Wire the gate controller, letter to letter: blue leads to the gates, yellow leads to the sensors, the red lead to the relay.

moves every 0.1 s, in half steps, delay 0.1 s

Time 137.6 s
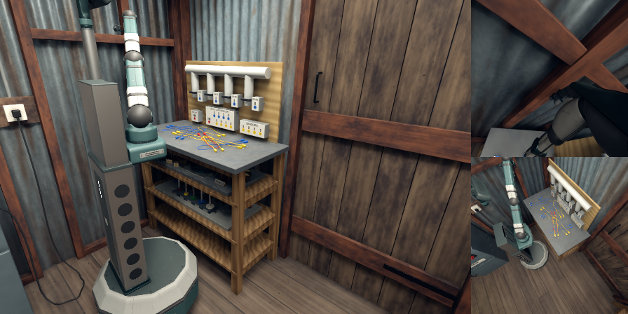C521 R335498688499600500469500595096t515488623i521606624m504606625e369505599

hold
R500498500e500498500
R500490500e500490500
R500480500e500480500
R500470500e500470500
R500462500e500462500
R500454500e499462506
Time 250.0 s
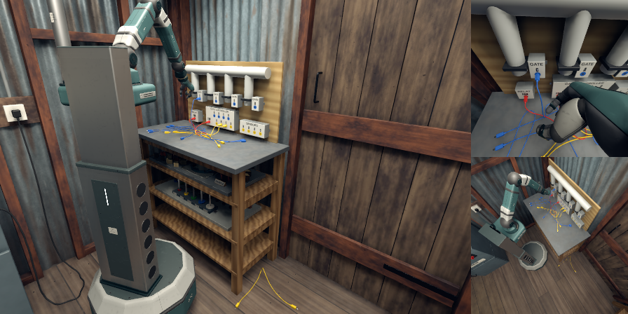C521 R415559688457585532585526546015t515526624i515569626m506543574e396443600

R491498504493440462500
R489504502493442462500
R487524495493448466500
R484548491494454470500
R477580483497464477500
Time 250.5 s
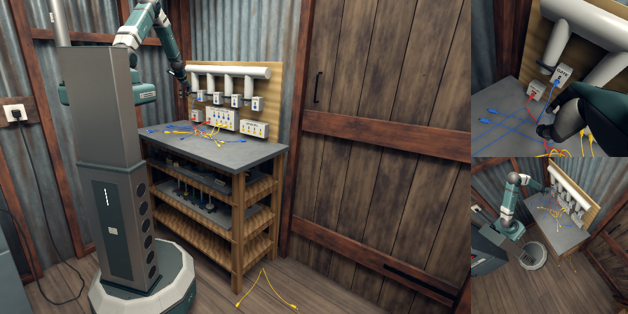C521 R414563687478597508557506582015t515526624i515569626m506543574e395445603

R472604478497472483500
R468620475497476487500
R469624473498478487500
R471618474500480490500
R472606476500482490500
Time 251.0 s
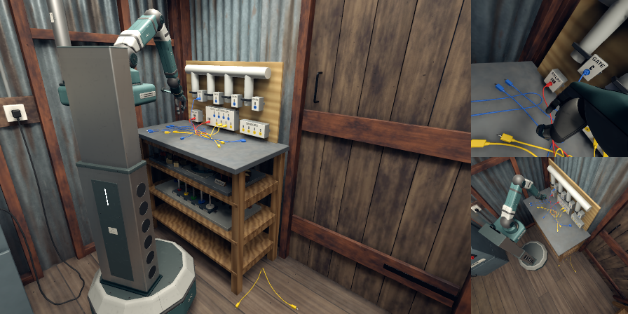C521 R408588682491600502536501593015t515526624i515569626m506543574e396458613

R479578483499488494500
R488548489499492496500
R495522495
hold
R498500500
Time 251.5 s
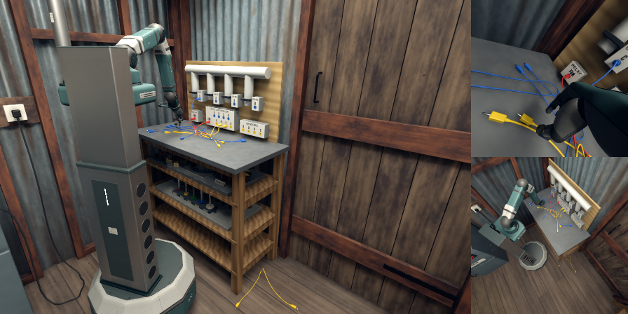C521 R403607677496600501527500596015t515526624i515569626m506543574e395471620

hold
R498500500500498498500
R494500499499492494500
R488502500498482489500
R480508498497472483500
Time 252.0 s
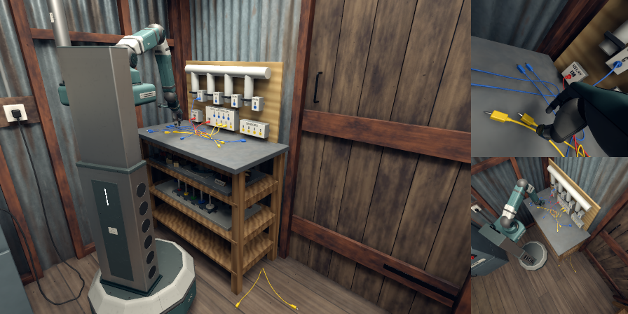C521 R402607677499600501522500597015t515526624i515569626m506543574e394471620

R476520497496466479500
R478536498497472483500
R485546501500484492500
R494540501
R498526500500498500500
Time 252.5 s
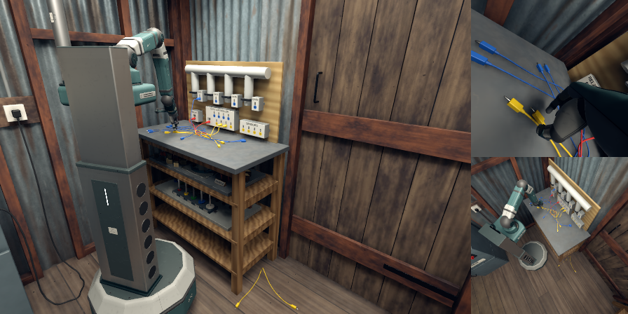C521 R398615677512599500501500600015t515526624i515569626m506543574e391479623

R498512498
hold
hold
hold
Rt500505500i500494500
hold
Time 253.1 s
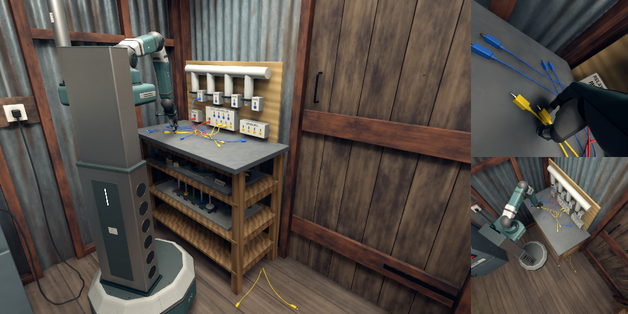C521 R398617677512599500501500600014t515527624i515568626m506543574e391480623

Rt500505500i500494500
Rt500504500i501494500
Rt500504500i501494500
Rt500504500i501494500
Rt500505500i500499500
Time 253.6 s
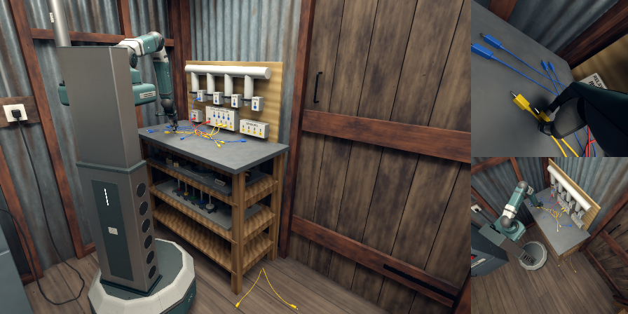C521 R398617677512599500501500600004t515533625i516559626m506543574e391480623

Rt500505500
Rt500506499
Rt500504499i500494499
Rt500505498i501491498m500500498
Rm500500497
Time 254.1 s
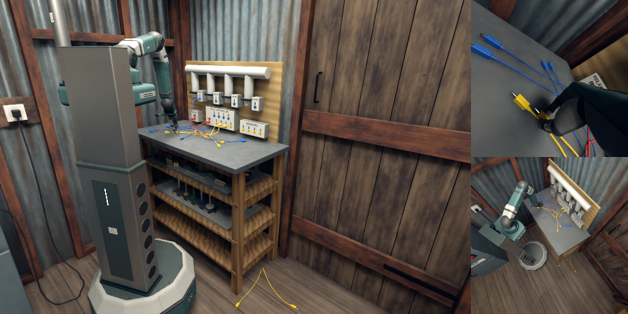C521 R398617677512599500501500600002t515534625i516559626m506543573e391480623

R502500502502504502500t500506498m500500497
R502500502500512508500m500500497
R503500505503524517500
R507500506507540528500m500500498
R511502508511552535500
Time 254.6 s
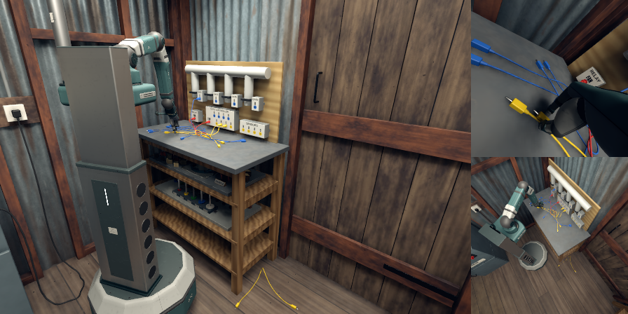C521 R398617678500600501518499598002t514534625i516558626m506543569e392480623

R513502507514558540500
R511504504520560543500
R512504502526560544500
R512506500534558544500
R513508497542554543500
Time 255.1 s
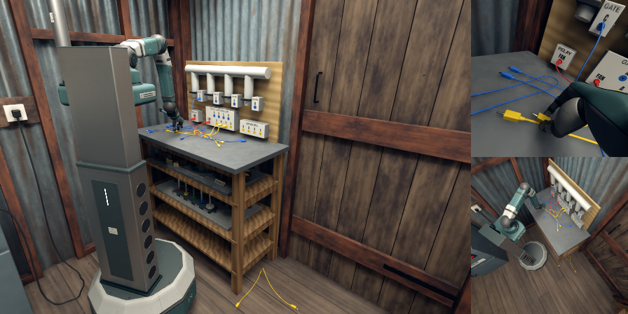C521 R400617680469590529566498575002t514534625i516558626m506543569e396485624

R509510494545546540500
R507512495546538536500
R507510495541528529500
R505508497531518521500
R504506499518510512500
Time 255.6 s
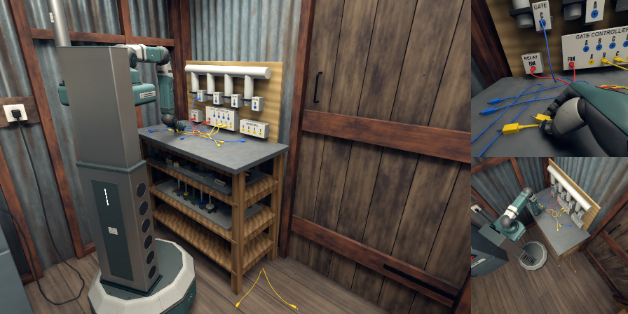C521 R401618680460562568586500551001t514534625i516558626m506543569e398500625

hold
hold
hold
Rt502511497i502489496
Rt502518494i503483493m500501498
Rt503522492i504479491m500500497
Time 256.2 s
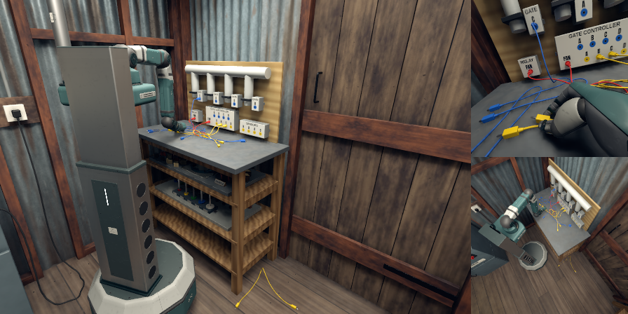C521 R402618680460558571587500549001t515534625i516557626m506544569e398501625

R500502500m500500497
Rm500500497
R500500500
R500492500500500502500m500501498
R502476500500502502500
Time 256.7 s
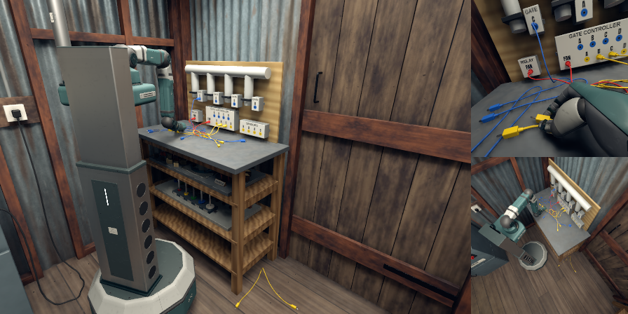C521 R402618680460559571587500549001t515534624i516556626m506544564e398501625

R507452497499504506500
R515430495498508510500
R531412488497514514500
R547404481496518518500
R563408470496526522500
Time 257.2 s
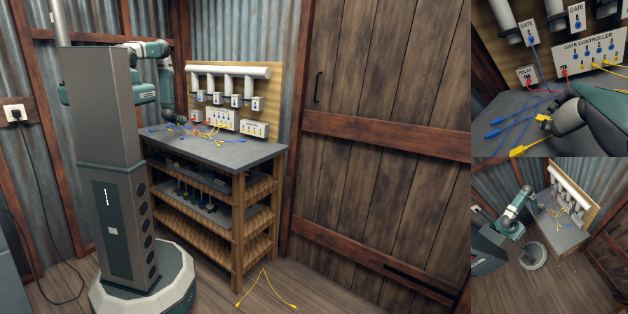C521 R407601679461556573590508542001t514535624i516556626m506545564e401481621

R578422457496534528500
R587448442497542536500
R594472431496550542500
R598490422497556544500
R601498416499560545500
